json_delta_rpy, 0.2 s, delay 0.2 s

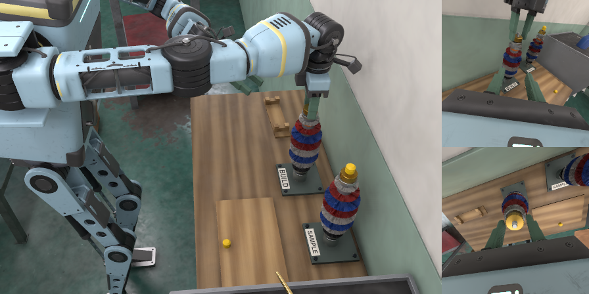R 629 -94 274, 1 0 -100, -1 -100 0, 44. L 493 18 260, 71 -63 -31, -66 -75 1, 43. Base. Camera 412 -938 971, -1 71 -70, 100 -1 -2

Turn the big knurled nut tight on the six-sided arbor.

{"right": {"position": {"x": 0.2, "y": 0.0, "z": 0.4}, "rotation": {"roll": -0.1, "pitch": 0.1, "yaw": 0.4}, "grip": 0.26}}
